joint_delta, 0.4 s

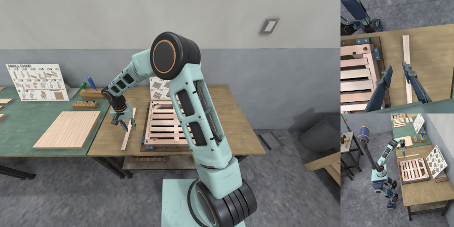R joints -23 43 33 94 -28 52 58, 395 384 97, 0 0 -100, -17 99 0, 35. Torso joints 354. Base. Head 0 49. Camera -2 135 687, 66 0 -75, 0 -100 0

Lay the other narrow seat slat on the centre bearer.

R432570460428498485608500 B500500500 E500499
